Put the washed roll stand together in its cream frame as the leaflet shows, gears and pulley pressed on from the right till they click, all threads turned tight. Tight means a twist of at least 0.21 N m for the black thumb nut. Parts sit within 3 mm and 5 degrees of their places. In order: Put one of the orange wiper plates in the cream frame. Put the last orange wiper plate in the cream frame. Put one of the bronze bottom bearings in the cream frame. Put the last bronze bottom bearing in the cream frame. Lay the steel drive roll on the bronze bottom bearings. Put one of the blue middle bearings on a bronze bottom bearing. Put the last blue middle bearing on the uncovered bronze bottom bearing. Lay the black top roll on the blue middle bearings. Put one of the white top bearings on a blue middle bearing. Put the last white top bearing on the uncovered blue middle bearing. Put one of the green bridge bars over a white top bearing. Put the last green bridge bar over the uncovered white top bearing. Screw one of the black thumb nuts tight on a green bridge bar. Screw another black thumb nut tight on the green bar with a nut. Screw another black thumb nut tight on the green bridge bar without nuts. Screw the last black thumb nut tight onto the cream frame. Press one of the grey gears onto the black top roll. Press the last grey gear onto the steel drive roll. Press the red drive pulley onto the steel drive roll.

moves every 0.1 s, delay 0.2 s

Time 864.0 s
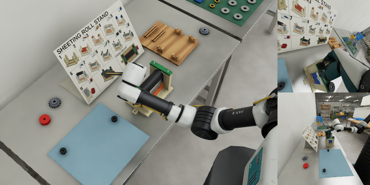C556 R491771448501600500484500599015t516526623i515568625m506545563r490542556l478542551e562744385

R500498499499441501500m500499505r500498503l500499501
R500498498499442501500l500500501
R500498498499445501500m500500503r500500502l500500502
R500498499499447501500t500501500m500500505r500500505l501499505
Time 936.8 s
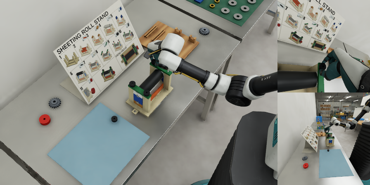C556 R514771479500600500462500593010t513530624i515564625m506545562r490543556l478542551e590745417

R502498499500515500500
R502498499500511499500t510524492i504477492
R502498499501510499500
R502498499500510499500
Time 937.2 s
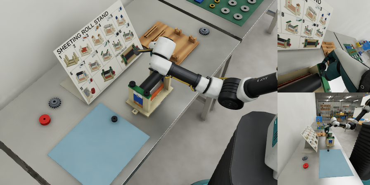C556 R514771479499600500489500599010t511529624i515564625m506545562r490543556l478542551e584744415

R502498499500510500500
R502498499500510500500t511525491
R502498499500510500500
R502498499500510500500
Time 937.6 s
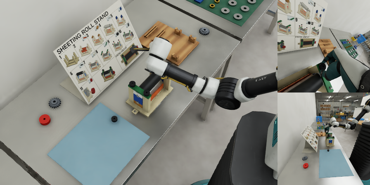C556 R514771479500600500503500600010t511529624i516563625m506545562r490543556l478542551e581742414

R502498499500511500500
R502498499500511500500t512525491i502478492
R501498499500497500500
Rt513526491i503479492
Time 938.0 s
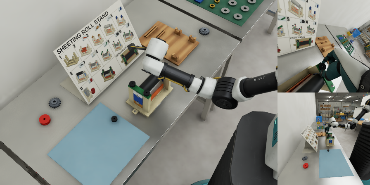C556 R514771479500600500517500599011t511529624i517563625m506545562r490543556l478542551e578740414

hold
hold
hold
Rt507516496i501487496
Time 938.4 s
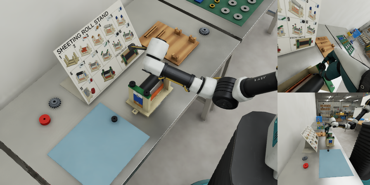C556 R514771479500600500512500599011t513528624i516563625m506545562r490543556l478542551e579741414

Rt501503500i500498500
Rt500498500i500502500
Rt501497500i500504500
Rt502494500i500507500m500499502r500499501l500499501
Rt502495500i499506500m500499506r500499502l500500503
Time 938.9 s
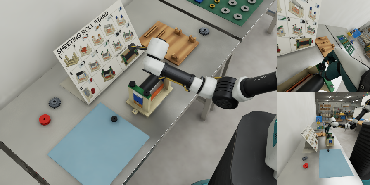C556 R514771480500600500512500599014t512526624i516565625m506545562r490543556l478542551e579741414

Rt501498500r500498506l500499504
Rt501500500m500500506r500499504l501497504
R500496498t501501500m500500506r500497504l501498505
R500490498r500498503
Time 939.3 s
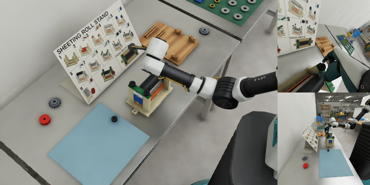C556 R514771480500600500512500599021t514521624i515571625m506544568r490541560l478541554e579741414

R501484498m500499503r500499503
R501482499m500500502l500500502
R501485499r500500502
Rr500500502
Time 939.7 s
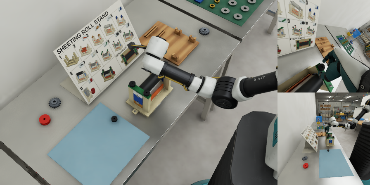C556 R514768479500600500512500599020t515522624i515572625m506543573r490539564l478539559e578741415

Rr500501501
Rr500501501
hold
hold
R496496493500495500500t500497500i500503500
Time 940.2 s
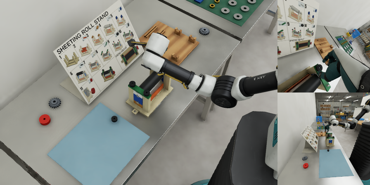C556 R514765479500600500512500599021t515522624i515572625m507544574r490540566l478539560e578740415

R490494487500490500500
R485492481500485500500
R483491478500482500500
R483491478500482500500
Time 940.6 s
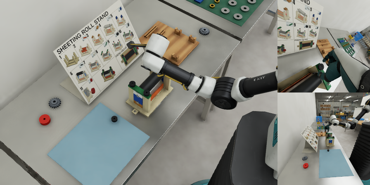C556 R511764475500600500500500600025t515520624i515574625m507544574r490540566l478539560e577741412

R485491480501483500500
R488493483500486501500
R490495486500489501500
R489496485500488500500
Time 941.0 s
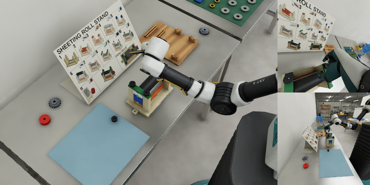C556 R504761467500600500477500597025t515519624i515575625m507544574r490540566l478539560e576742407

R485498481500484500500
R482501477500481500500
R482504476500480500500
R481506475500480500500
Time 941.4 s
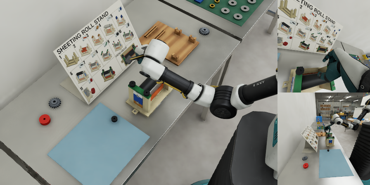C556 R499761461500600500457500590025t515519624i515575625m507544574r490540566l478539560e575742403

R482507476500480500500
R481508475500480501500
R481508475500479501500
R481508476500479501500
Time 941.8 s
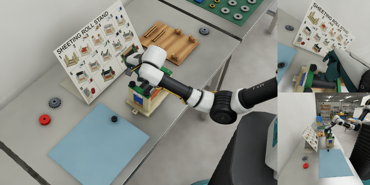C556 R491764451500600500434500575025t515519624i515575625m507544574r490540566l478539560e574743398

R482509477500480500500
R483510478500481500500
R485511479500482500500
R488510484500485501500
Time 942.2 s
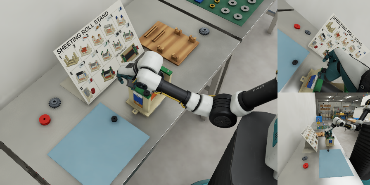C556 R483769442500600500415500553025t515519624i515575625m507544574r490540566l478539560e573742395

R491508487500488501500
R491509488500488500500
R490511486500486500500
R487515483500484500500
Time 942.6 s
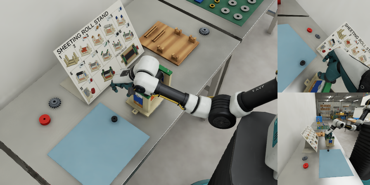C556 R479773436500600500407500536025t515519624i515575625m507544574r490540566l478539560e572741394

R486516481500482501500
R485518480500480501500
R486519482500481500500
R489521486500486500500
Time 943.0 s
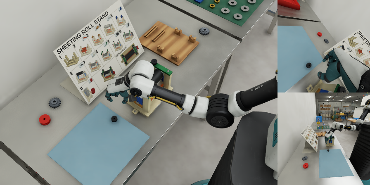C556 R473781429500600500401500511025t515519624i515575625m507544574r490540566l478539560e569739395

R494521491500491500500
R498514495
hold
R501499499500500501500
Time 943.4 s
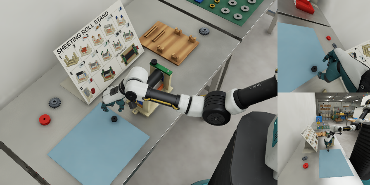C556 R470789425501600500400501497025t515519624i515575625m507544574r490540566l478539560e566737396

hold
hold
hold
hold
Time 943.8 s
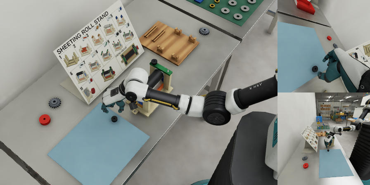C556 R470789425500600500400500497025t515519624i515575625m507544574r490540566l478539560e566737396

R501509498
R501521498500499500500
R501529498
R500528499
R501523499
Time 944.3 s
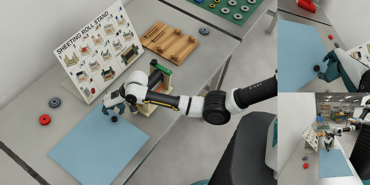C556 R470797425500600500400500496025t515519624i515575625m507544574r490540566l478539560e566737396

R501516499
R501508498
hold
hold
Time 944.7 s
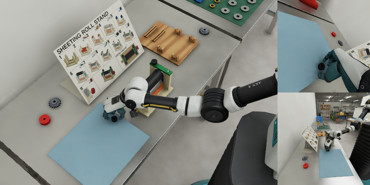C556 R470804425500600500400500496025t515519624i515575625m507544574r490540566l478539560e565735397

Rt500506500i500495500
hold
Ri500495500
R500498499t500504500i500495500
Rt500504500i500495500
